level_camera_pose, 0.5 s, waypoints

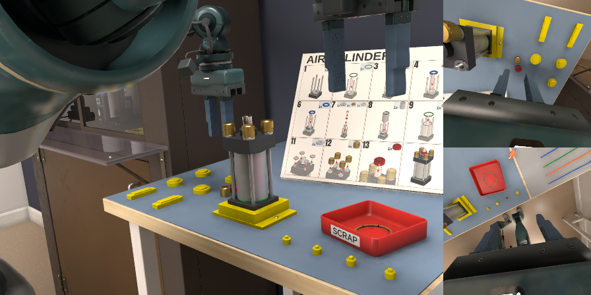R 157 59 529, 1 100 0, 49 0 -87, 78. L -16 173 903, -1 100 0, -64 -1 77, 32. Base. Camera 310, -2 22 97, 100 8 0
R539515382501600500549500413078 L496543476499600500436499577032 B500500500

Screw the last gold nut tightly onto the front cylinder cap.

L495573476499600500432499573032
